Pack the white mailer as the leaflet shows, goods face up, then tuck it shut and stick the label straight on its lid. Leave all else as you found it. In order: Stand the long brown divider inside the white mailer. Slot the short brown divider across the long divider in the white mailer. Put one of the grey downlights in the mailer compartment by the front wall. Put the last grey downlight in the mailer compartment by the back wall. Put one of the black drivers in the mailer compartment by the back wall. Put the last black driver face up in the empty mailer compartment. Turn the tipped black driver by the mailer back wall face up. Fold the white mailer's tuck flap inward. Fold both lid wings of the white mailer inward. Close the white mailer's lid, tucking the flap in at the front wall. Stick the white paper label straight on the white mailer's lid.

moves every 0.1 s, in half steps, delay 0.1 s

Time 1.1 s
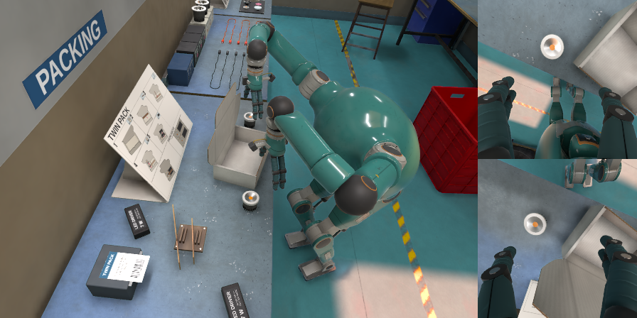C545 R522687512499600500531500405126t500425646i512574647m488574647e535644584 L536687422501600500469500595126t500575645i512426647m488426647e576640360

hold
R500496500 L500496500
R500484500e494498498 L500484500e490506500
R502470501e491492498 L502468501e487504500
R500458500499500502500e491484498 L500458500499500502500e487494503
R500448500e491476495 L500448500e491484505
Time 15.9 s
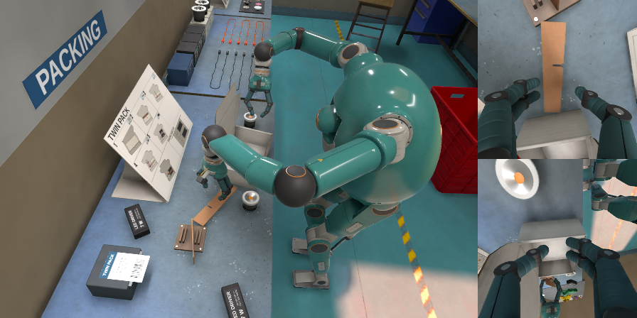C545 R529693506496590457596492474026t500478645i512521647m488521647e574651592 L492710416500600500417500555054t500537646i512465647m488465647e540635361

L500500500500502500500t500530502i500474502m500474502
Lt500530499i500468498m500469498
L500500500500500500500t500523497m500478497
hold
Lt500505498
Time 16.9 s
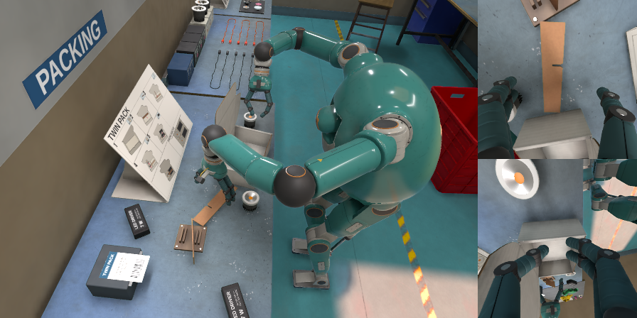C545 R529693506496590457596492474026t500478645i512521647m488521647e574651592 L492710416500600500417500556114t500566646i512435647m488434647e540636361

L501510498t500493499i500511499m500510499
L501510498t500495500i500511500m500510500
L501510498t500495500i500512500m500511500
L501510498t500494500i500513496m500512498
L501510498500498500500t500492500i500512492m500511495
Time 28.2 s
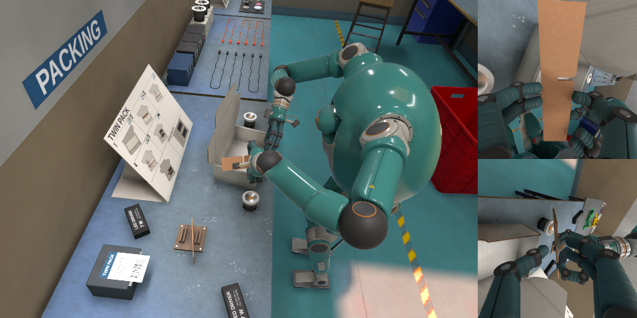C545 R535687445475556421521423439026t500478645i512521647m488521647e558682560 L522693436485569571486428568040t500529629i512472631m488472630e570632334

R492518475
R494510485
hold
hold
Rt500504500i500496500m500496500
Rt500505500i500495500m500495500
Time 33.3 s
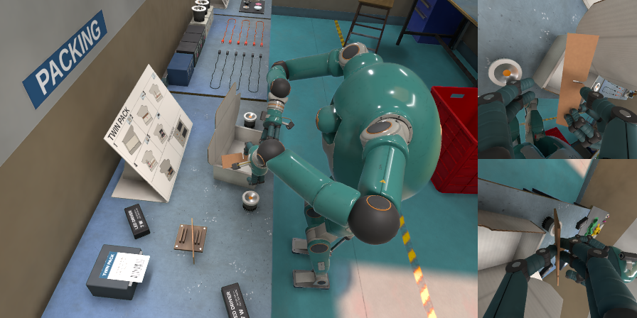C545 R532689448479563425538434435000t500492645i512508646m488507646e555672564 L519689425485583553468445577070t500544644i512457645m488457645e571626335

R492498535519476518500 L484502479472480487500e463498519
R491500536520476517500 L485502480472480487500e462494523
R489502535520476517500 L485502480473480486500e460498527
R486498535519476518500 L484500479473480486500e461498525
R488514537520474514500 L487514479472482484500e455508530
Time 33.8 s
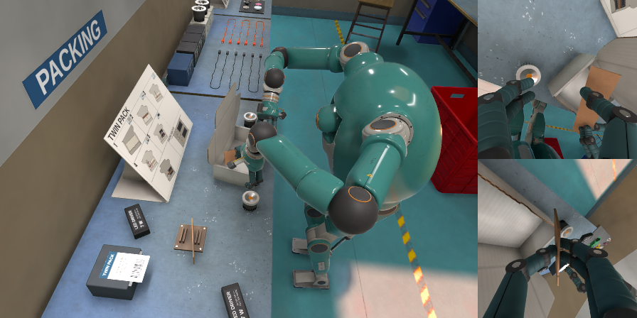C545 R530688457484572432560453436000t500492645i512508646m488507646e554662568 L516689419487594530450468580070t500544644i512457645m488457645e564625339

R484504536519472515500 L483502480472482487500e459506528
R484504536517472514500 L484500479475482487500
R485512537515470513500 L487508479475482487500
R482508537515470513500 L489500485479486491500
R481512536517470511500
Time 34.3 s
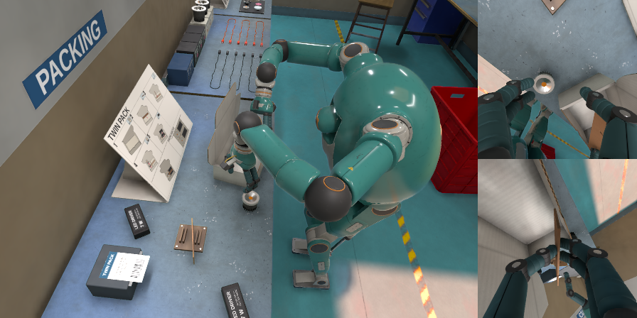C545 R526691467490581442580471447000t500492645i512508646m488507646e554656572 L512691413498600505434495575070t500544644i512457645m488457645e553627347

R481512536517470511500 L498500499
R482512537515470513500
R482512537514472511500
R482512534514474511500
R487510525511480509500
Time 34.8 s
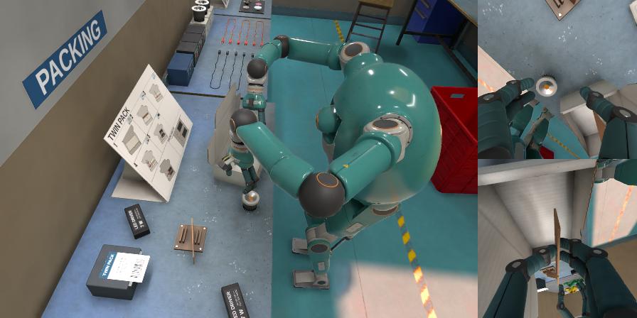C545 R521695477496588452594487468000t500492645i512508646m488507646e554653573 L511691412500600500432500573070t500544644i512457645m488457645e551627349

R493504512506490505500
hold
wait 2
Lt500502501i500499501m500498501
Lt500509502i500491502m500491502
Lt500518503i500480503m500480503
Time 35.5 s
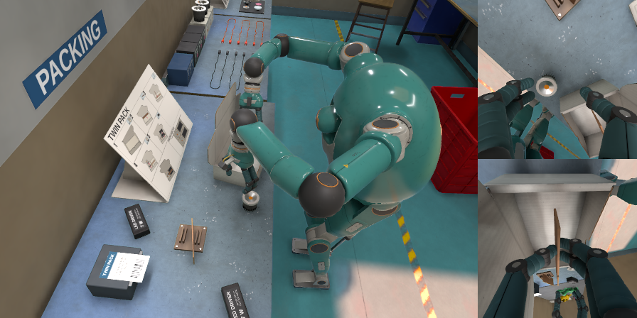C545 R520696481497590457597492477000t500492645i512508646m488507646e554652573 L511691412500600500432500573073t500546645i512456646m488456646e551627349

Lt500525501i500478502m500478502
Lt500522499i500480499m500480499
Lt500512498i500488498m500488498
Lt500505499
hold
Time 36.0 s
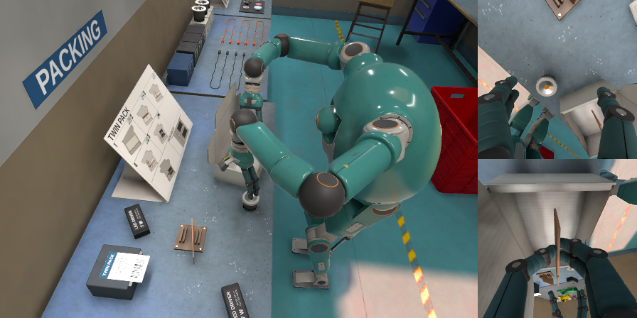C545 R520696481497590457597492477000t500492645i512508646m488507646e554652573 L511691412500600500432500573126t500574646i512429647m488429647e551627349

hold
R502514501 L489502491501492498500t500491500i500508500m500508500
R500530503501502498500 L481502482501484498500t500488500i500512500m500512500
R500540503 L477502478500482497500t500489500i500511500m500511500
R500540500 L477500478500482497500t500492499i500510499m500510499
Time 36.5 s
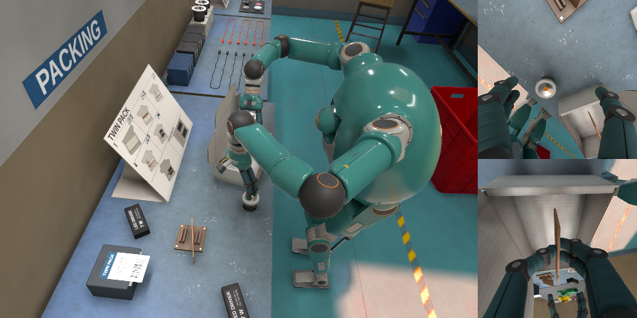C545 R520699481497590457597492476000t500492645i512508646m488507646e554653573 L509692410500600500428500569115t500567646i512434647m488434647e551628348

R500540500 L477502478500482497500t500493499i500511499m500511499
R500538500 L477502478500480497500t500494500i500511500m500511500
R500536500 L477502478500480497500t500494500i500512500m500512500
R500534500 L475500477500482497500t500493500i500512500m500513500
R500532500 L475500477500482500500t500492500i500512500m500512500
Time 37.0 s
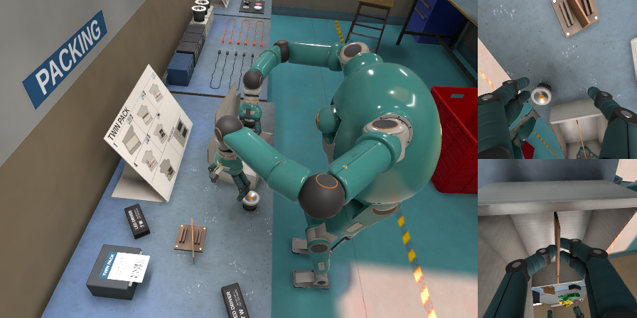C545 R520709481497590457597491476000t500492645i512508646m488507646e556659573 L503692404503600500417502556088t500556646i512451647m488451647e551628349

R500532500e503510500 L477502478500482500500t500491500i500512500m500512500
R500528500 L477502478500482497500t500491500i500512500m500512500
R500522500 L477502478500482497500t500491500i500512500m500512500
R500512500 L477502478500482497500t500491500i500512500m500512500
L477504478500482497500t500489500i500505500m500505500
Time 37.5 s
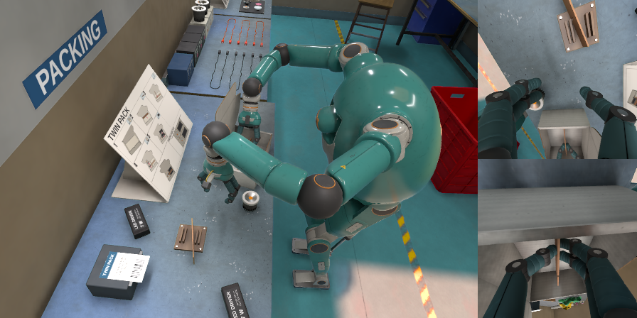C545 R520717481497590457597492476000t500493645i512507646m488508646e556662572 L496692398505600501409504541056t500543646i512469647m488470647e550629349

L477504478500482497500t500488500i500505500m500505500
L477504478498482499500t500488500i500504500m500504500
L477504478498482499500t500497500i500501500m500501500
L477504478498482499500t500496499i500505499m500505499
L477504478500482497500t500496500i500501500m500501500
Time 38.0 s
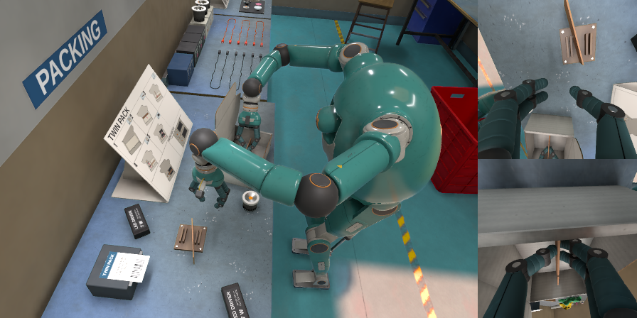C545 R520717481497590457597492476000t500493645i512507646m488508646e556662572 L490693392507600501403506525033t500528646i512478647m488478647e549630351

L477504478500482497500t500497499i500501500m500501500
L477506478497482497500t500494498i500503499m500503499
L477506478497482497500t500499500i500501500m500500501
L477506478498482499500t500497500i500502500m500502500
L477508478498482499500t500500501i500498501m500498501
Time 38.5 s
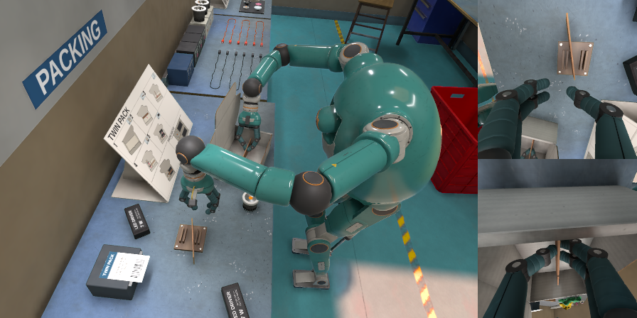C545 R520717481497590457597492476000t500493645i512507646m488508646e556662572 L483695386510600501401510506025t500523645i512481646m488480646e545632354

L478512479500482497500
L478514479500482497500
L480518481497480497500m500499500
L483520483497482497500
L490512490498490499500
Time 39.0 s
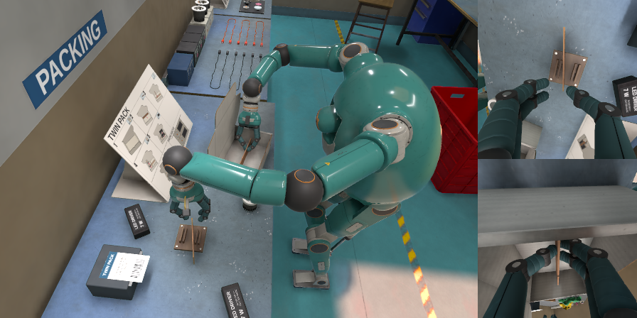C545 R520717481497590457597492476000t500493645i512507646m488508646e556662572 L478698381512599502401512490026t500522645i512479647m488479647e543634357

hold
hold
L497522500
L496546499
L496556499
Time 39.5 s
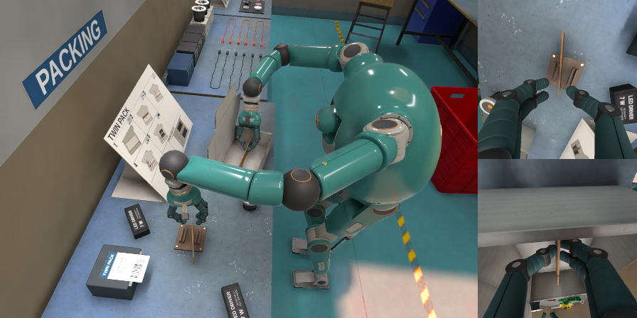C545 R520717481497590457597492476000t500493645i512507646m488508646e556662572 L477701379512599502402512486026t500522645i512479647m488479647e542636358

L498550499
L502544501
L504540501
L502524501
hold
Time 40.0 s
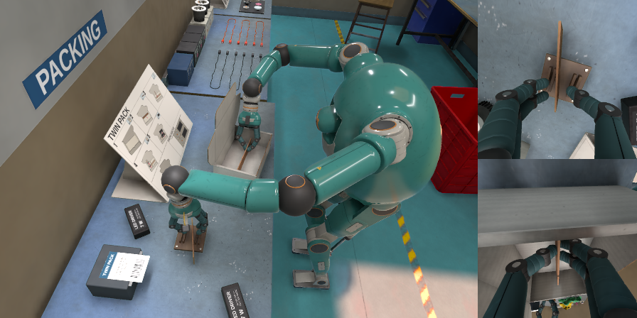C545 R520717481497590457597492476000t500493645i512507646m488508646e556662572 L477715379512599502402512486026t500522645i512479647m488479647e541642359

hold
Lt500496500i500505500m500505500
Lt500495500m500506500
Li500506500m500506500
Lt500495500i500506500m500506500
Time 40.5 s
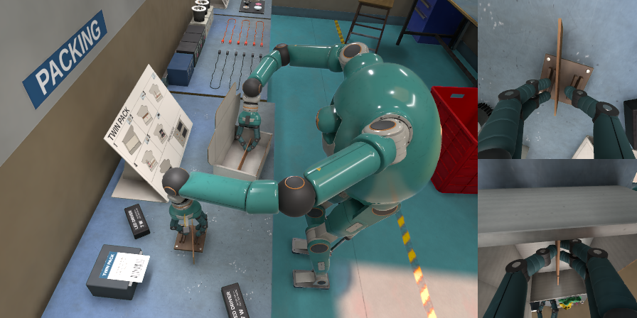C545 R520717481497590457597492476000t500493645i512507646m488508646e556662572 L477715379512599502402512486017t500518645i512484647m488484647e541642359

Lt500495500i500506500m500506500
Lt500495500i500506500m500506500
Lt500495500i500506499m500506499
Lt500495500i500506499m500506499
Lt500495500i500505500m500505500
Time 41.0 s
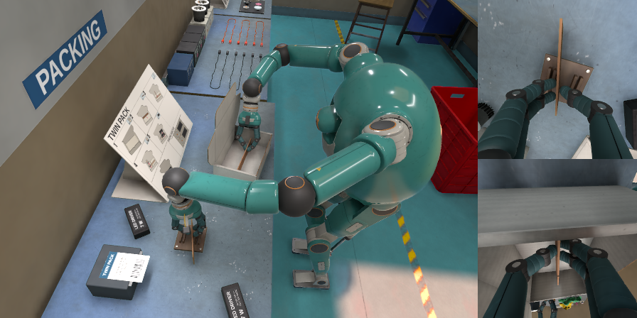C545 R520717481497590457597492476000t500493645i512507646m488508646e556662572 L477715379512599502402512486003t500512645i512492647m488492647e541642359

Lt500499500i500501500m500501500
Lt500491496i500507497m500507497
Lt500482489i500514492m500514492
Lt500475485i500519490m500519490
Lt500477486i500518490m500518490
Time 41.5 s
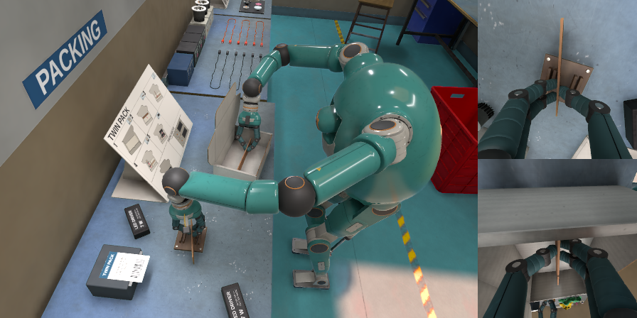C545 R520717481497590457597492476000t500493645i512507646m488508646e556662572 L477715379512599502402512486000t500508644i512494646m488494646e541642359

Li500518490m500518490
hold
Lt500477487
L500498500
L500480500
L502462501e504474495
Rt500511495m500490496 L507450511502510501500
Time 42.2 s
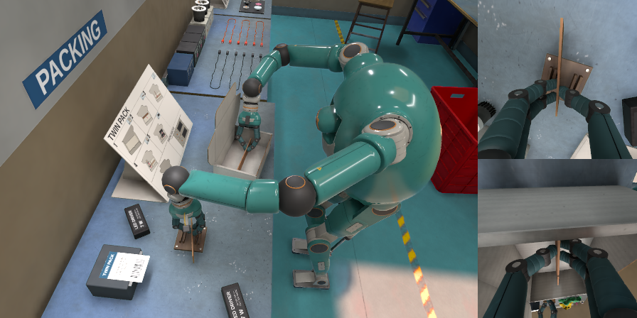C545 R520717481497590457597492476000t500493645i512508646m488508646e556662572 L477711380512599502402512486000t500508644i512494646m488494646e541640359

L516450521500522503500
L531450544500538503500
L546448561502552504500
L555454571500558503500
L557460576500560503500
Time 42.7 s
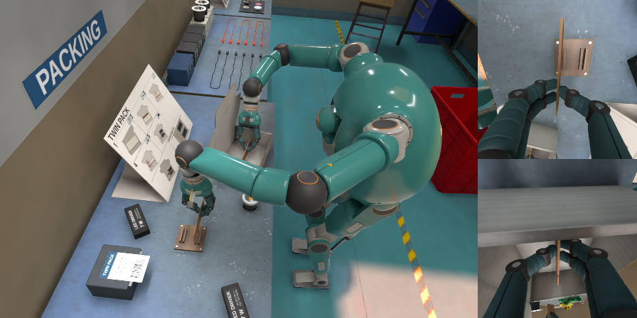C545 R520717481497590457597492476000t500493645i512507646m488507646e556662572 L487698392509600499403509523000t500508644i512494646m488494646e545632354

L554464579500560503500
L557468578500558503500
L556472580499558502500
L557474581499560502500
L556478583498560499500e479486529
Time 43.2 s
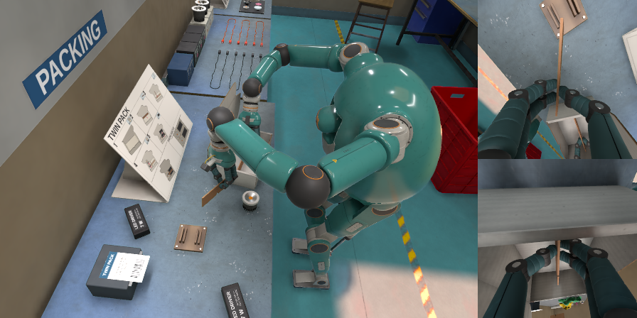C545 R520717481497590457597492476000t500493645i512507646m488507646e556662572 L502689413504600495430506571000t500508644i512494646m488494646e544628356

L555482584498558499500e475486536
L552486587497558500500
L552490587497560500500
L550498588496560499500
L544502591496558499500
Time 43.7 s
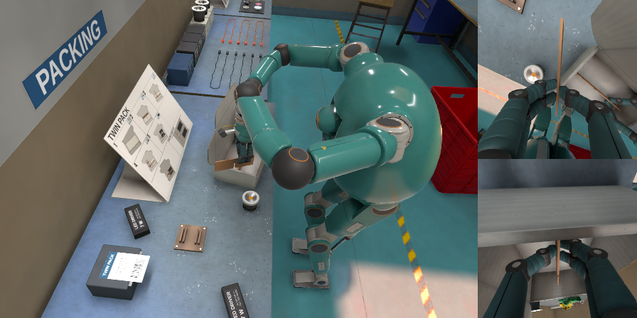C545 R520717481497590457597492476000t500493645i512507646m488507646e556662572 L516685436500600491478509597000t500508644i512494646m488494646e536626369

L534516593495558496500
L524528590495558496500
L510538573496550499500
L496540551496540499500
L492528525498522499500
